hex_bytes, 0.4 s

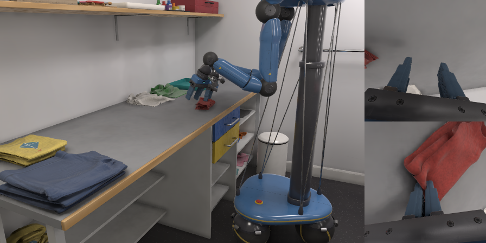R 147 453 1960, -32 89 -34, -59 -46 -66, 8. L 47 362 1637, -40 89 20, -73 -18 -67, 50. Base. Camera 1273, -1 29 96, 100 2 0

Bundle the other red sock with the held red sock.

8318FB6F385D7C6732EB7800800800800800800785800800800
